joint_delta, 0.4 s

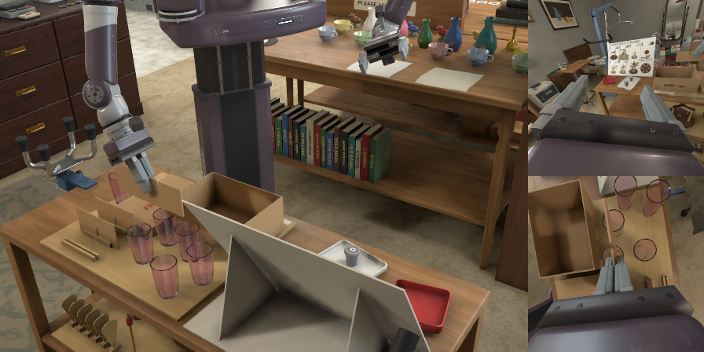R joints 41 49 39 75 78 29 33, 451 -391 157, 43 25 -87, 51 -86 1, 6. L joints 61 55 36 112 -93 -84 135, 349 251 303, 83 -56 -7, -54 -76 -37, 94. Torso joints 884. Base. Camera 1592 -537 796, -82 30 -49, 37 93 -5

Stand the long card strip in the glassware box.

R369412634499708470408498 L501500500500499500500500 B500500500
